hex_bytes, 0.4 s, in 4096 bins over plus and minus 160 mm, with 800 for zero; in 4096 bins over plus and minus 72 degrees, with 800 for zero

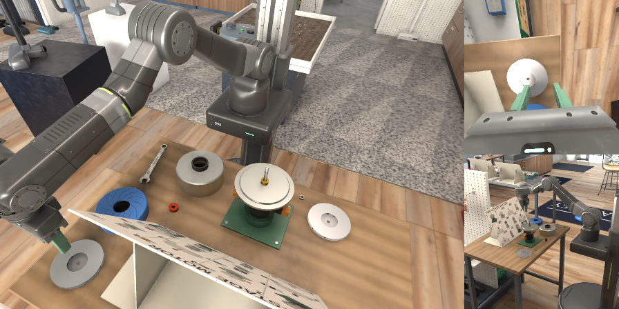R -361 544 283, 0 100 0, -91 0 41, 48. Base. Camera 614, 3 69 72, 100 -4 0

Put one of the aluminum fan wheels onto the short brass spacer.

8077F99A8800800800916800800800
